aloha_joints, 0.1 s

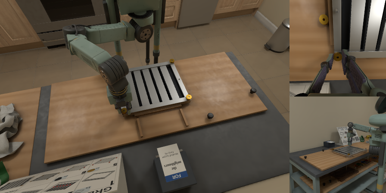R joints 73 105 -74 98 -72 103 -149, 678 -179 949, 0 1 -100, 3 100 1, 24. Torso joints 584. Base. Camera 1026 -164 1556, -54 12 -84, 24 97 -1
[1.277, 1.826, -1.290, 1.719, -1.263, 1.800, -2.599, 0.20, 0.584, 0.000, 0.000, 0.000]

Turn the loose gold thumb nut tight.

[1.290, 1.878, -1.332, 1.718, -1.227, 1.752, -2.172, 0.16, 0.583, 0.000, 0.000, 0.000]
